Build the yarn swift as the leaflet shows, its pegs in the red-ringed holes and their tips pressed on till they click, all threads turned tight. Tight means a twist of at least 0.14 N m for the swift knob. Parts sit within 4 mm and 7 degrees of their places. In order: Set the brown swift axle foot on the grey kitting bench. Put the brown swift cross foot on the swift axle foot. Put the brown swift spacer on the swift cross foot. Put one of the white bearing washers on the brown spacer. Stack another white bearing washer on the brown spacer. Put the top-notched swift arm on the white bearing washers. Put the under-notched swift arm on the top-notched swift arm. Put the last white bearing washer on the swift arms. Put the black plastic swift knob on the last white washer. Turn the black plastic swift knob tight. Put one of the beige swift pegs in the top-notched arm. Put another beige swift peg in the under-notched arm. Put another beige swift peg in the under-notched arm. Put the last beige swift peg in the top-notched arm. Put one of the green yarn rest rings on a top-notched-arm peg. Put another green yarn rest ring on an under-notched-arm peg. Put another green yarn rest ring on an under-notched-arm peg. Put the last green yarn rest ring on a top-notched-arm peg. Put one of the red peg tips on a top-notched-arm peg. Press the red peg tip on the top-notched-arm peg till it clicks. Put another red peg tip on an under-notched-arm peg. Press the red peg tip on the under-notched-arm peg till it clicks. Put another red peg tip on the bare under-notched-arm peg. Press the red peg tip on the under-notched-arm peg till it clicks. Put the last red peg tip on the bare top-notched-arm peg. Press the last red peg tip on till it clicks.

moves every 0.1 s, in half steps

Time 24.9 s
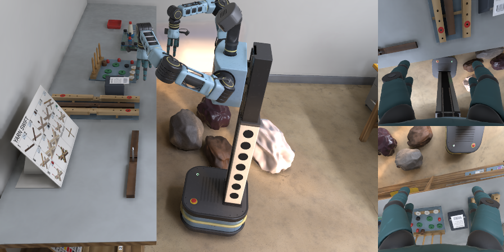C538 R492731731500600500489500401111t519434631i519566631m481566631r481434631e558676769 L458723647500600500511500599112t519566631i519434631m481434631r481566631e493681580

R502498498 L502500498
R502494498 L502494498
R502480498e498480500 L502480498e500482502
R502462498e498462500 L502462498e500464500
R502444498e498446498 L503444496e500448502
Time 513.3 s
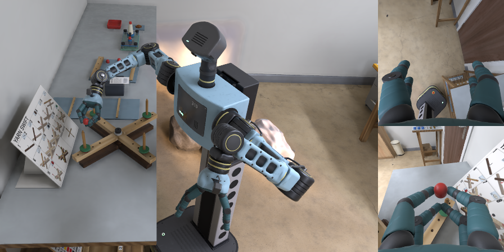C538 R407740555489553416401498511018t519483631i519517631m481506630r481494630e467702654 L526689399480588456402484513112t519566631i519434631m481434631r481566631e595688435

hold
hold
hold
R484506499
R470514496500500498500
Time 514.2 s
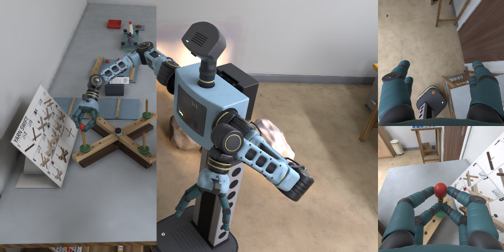C538 R402747554490553416401499511018t519483631i519517631m481506630r481494630e462700652 L525689399480588456402484513112t519566631i519434631m481434631r481566631e595688435

R504520503
hold
hold
hold
hold
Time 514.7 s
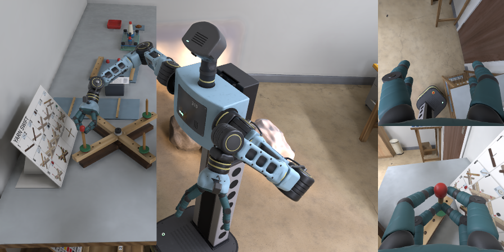C538 R402749554490553416401499511018t519483631i519517631m481506630r481494630e461700652 L526689399480588456402484513112t519566631i519434631m481434631r481566631e595688435

hold
R502502500
R502506500
R500508500
R500508500
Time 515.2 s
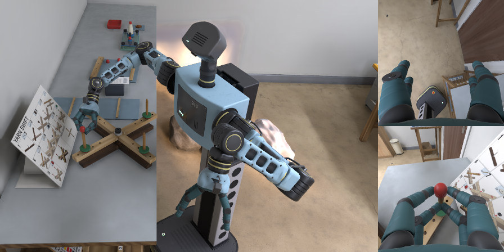C538 R402750554490553416401499511018t519483631i519517631m481506630r481494630e461700652 L526689399480588456402484513112t519566631i519434631m481434631r481566631e595688435

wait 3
R502500502t500504499i500493498m500495498r500504498
Rt500501499i500498499m500498499r500502499
Rt500499500i500501500m500501500r500499500
Rt500497500i500503500m500504500r500497500
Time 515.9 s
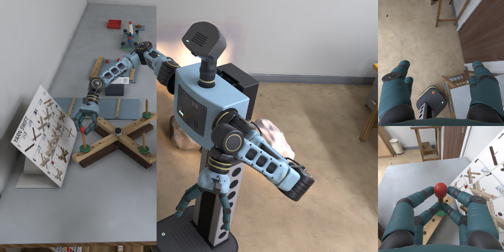C538 R402750554490553416401499511020t519482631i519518631m481507631r481493631e461700652 L526689399480588456402484513112t519566631i519434631m481434631r481566631e595688435

Rt500495500i500505500m500505500r500495500
Rt500488500i500512500m500517500r500483500
Rt500493500i500507500
Rt500498500i500503500m500513500r500487500
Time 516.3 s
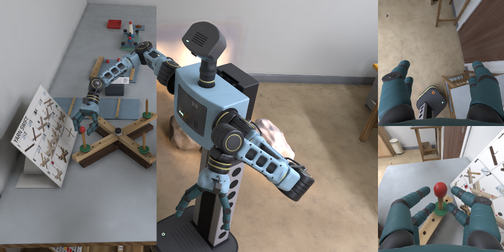C538 R402750554490553416401499511038t519472631i519527631m481521631r481479631e461700652 L526689399480588456402484513112t519566631i519434631m481434631r481566631e595688435

Rt500502500
Rr500497500
R502496500
R502486500504500501500
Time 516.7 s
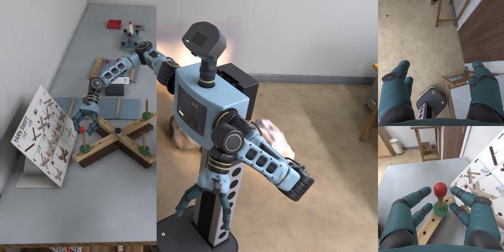C538 R402750554490553416401499511035t519474631i519526631m481525631r481475631e461700652 L526689399480588456402484513112t519566631i519434631m481434631r481566631e595688435

R503474496513500498500
R502468492525500497500
R501470486536500495500
R499474484544500494500
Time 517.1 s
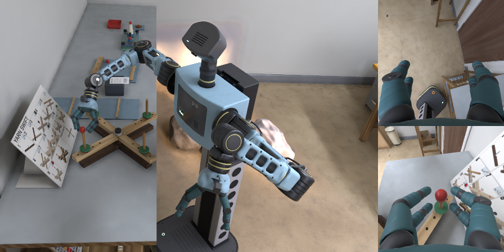C538 R402746552491565425401499511035t519475631i519526631m481525631r481475631e458698651 L526689399480588456402484513112t519566631i519434631m481434631r481566631e595688435

R500476482548500495500
R499478484550502496500
R499478484550502496500
R497476483550502496500
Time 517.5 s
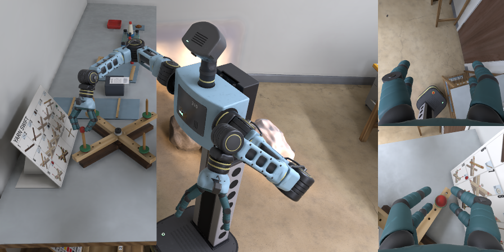C538 R402743550494584446401499511035t519475631i519526631m481525631r481475631e449693644 L526689399480588456402484513112t519566631i519434631m481434631r481566631e595688435

R500476482550500494500
R498478481550500494500
R500480482548500493500
R500484482546500495500
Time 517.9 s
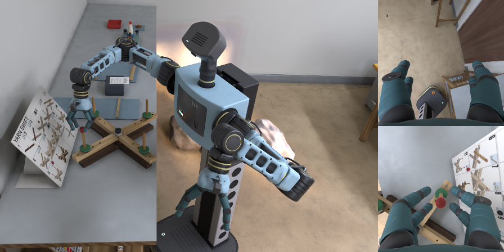C538 R402740547497596472401501511035t519475631i519526631m481525631r481475631e439688633 L526689399480588456402484513112t519566631i519434631m481434631r481566631e595688435

R501492484542500496500e458464426
R502520490529500498500e470474443
R503550496516500499500
R502570500
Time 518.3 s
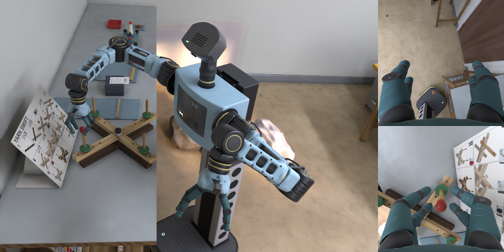C538 R402744545499599487401500511035t519475631i519526631m481525631r481475631e433683623 L526689399480588456402484513112t519566631i519434631m481434631r481566631e595689435

R502578502
R502572502
R502562502t500505500i500495500m500496500r500504500
R502552502
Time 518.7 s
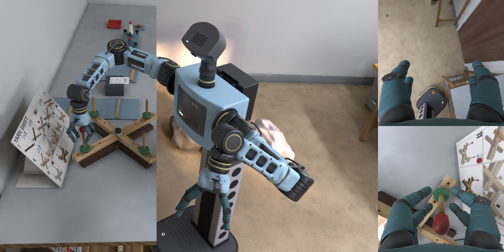C538 R402756546499599488401500511031t519477631i519524631m481524631r481476631e432686622 L526689399480588456402484513112t519566631i519434631m481434631r481566631e595689435

R502544502t500505500i500495500m500496500r500504500
R502528502t500505500i500495500m500496500r500504500
R502516502t500505500i500495500m500496500r500504500
Rt500505500i500495500m500496500r500504500
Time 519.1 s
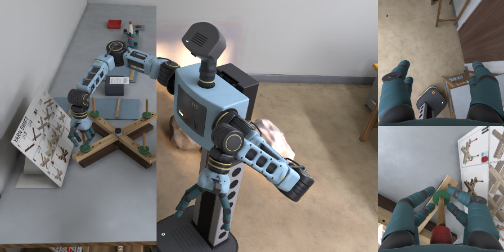C538 R402761546499599488401500511019t519483631i519518631m481519631r481481631e431688621 L526689399480588456402484513112t519566631i519434631m481434631r481566631e595689435

Rt500505500i500495500m500496500r500504500
Rt500505500i500495500m500496500r500504500
Rt500505500i500495500m500496500r500504500
Rt500505500i500495500m500496500r500504500
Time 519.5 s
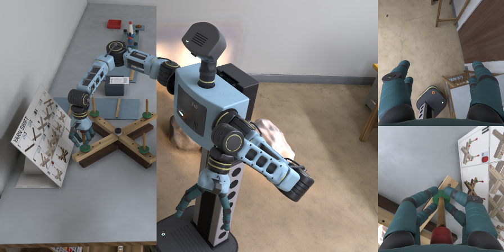C538 R402761546499599488401500511008t519489631i519513631m481515631r481485631e431688621 L526689399480588456402484513112t519566631i519434631m481434631r481566631e595689435

Rt500505500i500495500m500496500r500504500
Rt500505500i500495500m500496500r500504500
Rt500505500i500495500m500501500r500499500
Ri500495500m500501500r500499500
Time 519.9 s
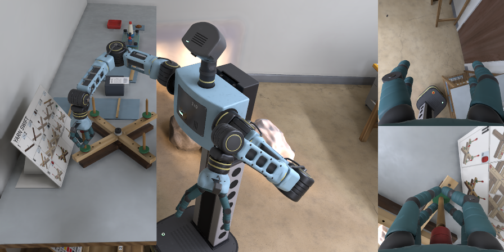C538 R402761546499599488401500511000t519494632i519508632m481514631r481486631e431688621 L526689399480588456402484513112t519566631i519434631m481434631r481566631e595689435

Rt500503498i500496498m500495498r500505498
R500502500502500498500i500496497m500494498r500506498
R498506500t500504498i500494497m500493498r500508498
R498510498505500497500i500495498
R497514495507500495500
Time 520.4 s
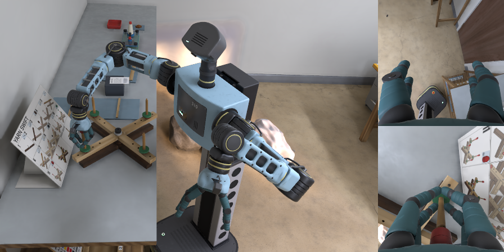C538 R401762545500599489401501511000t519495631i519507631m481513631r481488631e431688620 L526689399480588456402484513112t519566631i519434631m481434631r481566631e595689435

R497516495507500493500t500503499r500506498
R497516495507500493500
R496516497505500495500
R498518500505500497500
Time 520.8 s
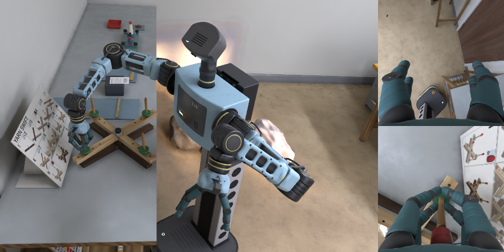C538 R401764544504600493401504511000t519495631i519507631m481513631r481488631e429688615 L526689399480588456402484513112t519566631i519434631m481434631r481566631e595689435

R500518502
R502520502500500498500
R502516502
Rt500502499
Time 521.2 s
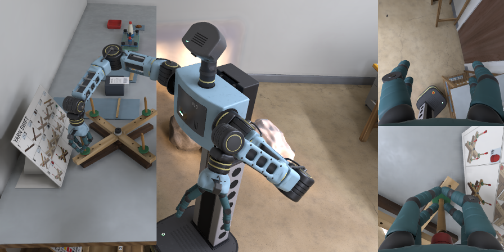C538 R400767544505600494401505511000t519495631i519507631m481513631r481488631e428689614 L526689399479588456402484513112t519566631i519434631m481434631r481566631e595689435

hold
hold
R501512504i500496498
R503516507
R503520507
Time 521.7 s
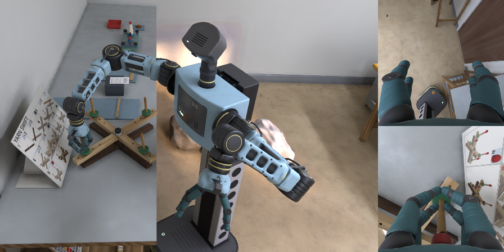C538 R401768544505600494401505511000t519494631i519507631m481513631r481489631e428689614 L526689399479588456402484513112t519566631i519434631m481434631r481566631e595689435

R503522507
R503524507
R501526506
Rm500493498
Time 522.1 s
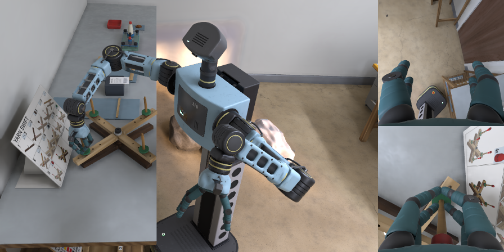C538 R401769544505600495401505511000t519495631i519507631m481513631r481488631e428690613 L526689399479588456402484513112t519566631i519434631m481434631r481566631e595688435

hold
hold
hold
R501520506500500498500
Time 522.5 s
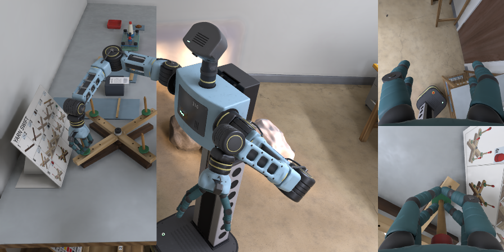C538 R401769544505600495401505511000t519495631i519507631m481513631r481488631e428690613 L526689399479588457402484513112t519566631i519434631m481434631r481566631e595688435

R501522506
R501524506500500498500
R503524507500500498500
hold
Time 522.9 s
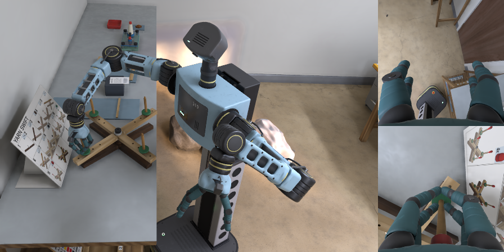C538 R401770544505600496401506511000t519495631i519507631m481513631r481488631e428690612 L526689399479588456402483513112t519566631i519434631m481434631r481566631e595688435

R501524506t500502498i500497498
R501524506t500501499
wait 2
R501508506m500494498 L495498503
R501492506496500501500t500496500i500502500m500498499r500501499
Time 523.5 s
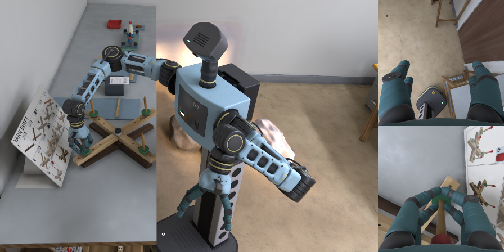C538 R401769544505600497401506511000t519494630i519507630m481513631r481488631e428690612 L526689399479588456402483513112t519566631i519434631m481434631r481566631e595688435

R503482507493500505500t500486501i500512501m500506500r500493500
R504472509488500508500t500480501i500519501m500512500r500487500e513486535
R508464510488500510500m500513500r500487500
R510462510488500510500m500509500r500491500
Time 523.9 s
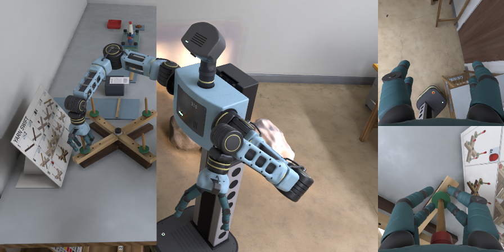C538 R401766545502600492401503511029t519477632i519522631m481522631r481479631e429689617 L525689399480588456402484513112t519566631i519434631m481434631r481566631e595689435

R509458508491500506500
R503458505
R502468502
Rt500501500i500499500
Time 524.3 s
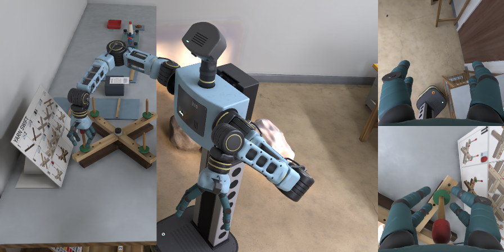C538 R402759546499599488401500511036t519474632i519526631m481526631r481474631e431687621 L526689399480588456402484513112t519566631i519434631m481434631r481566631e595688435

hold
hold
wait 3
R500500502
hold
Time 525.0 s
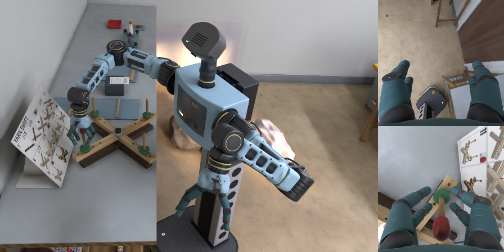C538 R402758546499599488401501511035t519474632i519526631m481526631r481474631e431687621 L526689399480588456402484513112t519566631i519434631m481434631r481566631e595688435

hold
hold
R502470502
R502438502
R501400504
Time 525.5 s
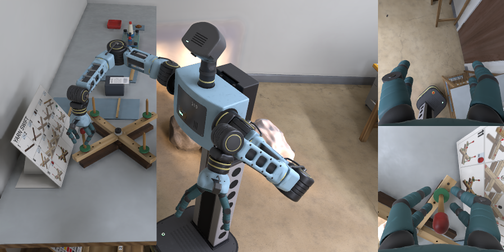C538 R402755546499599488401501511035t519474632i519525631m481526631r481474631e432686622 L526689399480588456402484513112t519566631i519434631m481434631r481566631e595688435

R502382511500502502500t500499500i500501500m500501500r500499500
R503390537498506502500
R504414572495512503500
R505450607493516503500
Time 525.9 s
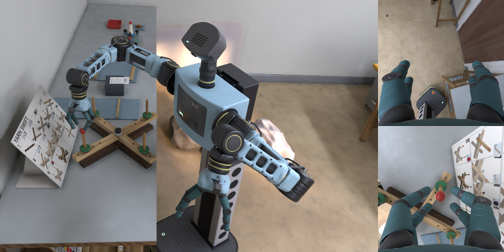C538 R402737550497599486401499514036t519474632i519526631m481527631r481474631e435684628 L526689399480588457402484513112t519566631i519434631m481434631r481566631e595688435

R506478632491520502500
R506498644491522504500
R506506646491522504500
R508508646491524504500e605566578
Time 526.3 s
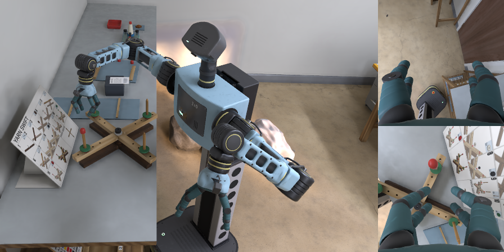C538 R402735572493598481403498525036t519474632i519526631m481527631r481474631e450692645 L526689399479588456402484513112t519566631i519434631m481434631r481566631e595688435

R508508646491524504500e608572564
R508510646491524504500
R508512644491522504500
R508510646491522504500
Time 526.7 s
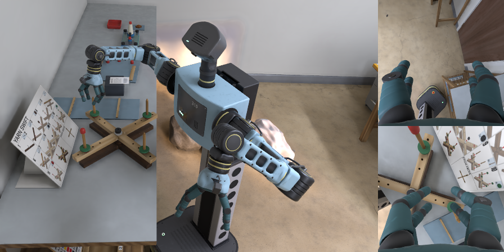C538 R403736596487596476408497538036t519474632i519526631m481527631r481474631e468704654 L526689399480588457402484513112t519566631i519434631m481434631r481566631e595688435

R508510646491522502500e588548518
R507510648493524503500
R507510648493524505500
R507510648493524505500e563528502
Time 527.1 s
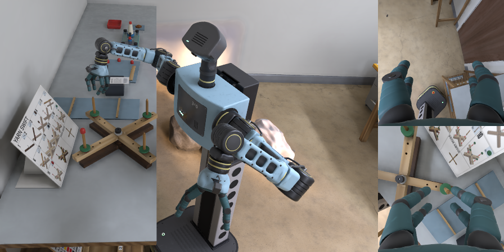C538 R404737620482595473413498550036t519474632i519526631m481527631r481474631e482711657 L526689399480588456402484513112t519566631i519434631m481434631r481566631e595688435

R508510646491524504500e551524500
R508514646491524504500e541520498
R508524642491524504500e533514498
R508546634493522505500e527514497
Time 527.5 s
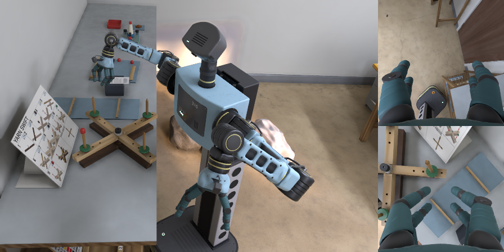C538 R405739644476592470421499561036t519474632i519526631m481527631r481474631e489714657 L526689399479588456402484513112t519566631i519434631m481434631r481566631e595688435

R507570620495520505500e524518494
R506596595495516503500e518522491
R504612570e514524491
R504606542500506502500e510526490
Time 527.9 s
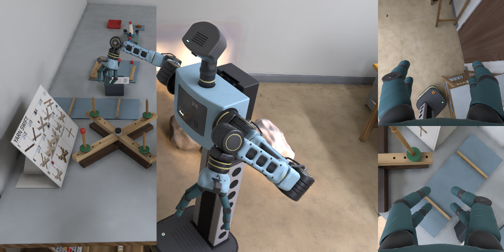C538 R405753660472591468427501568036t519474632i519526631m481527631r481473631e492718656 L526689399479588456402484513112t519566631i519434631m481434631r481566631e595688435

R502588523
R502556509
R502528502502502500500
R502510500
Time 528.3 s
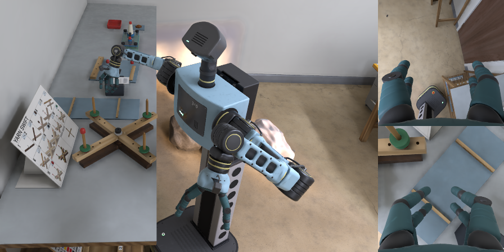C538 R405764663471590469428500569036t519474632i519526631m481527631r481473631e493720654 L526689399480588456402484513112t519566631i519434631m481434631r481566631e595688435

hold
hold
hold
B499498500
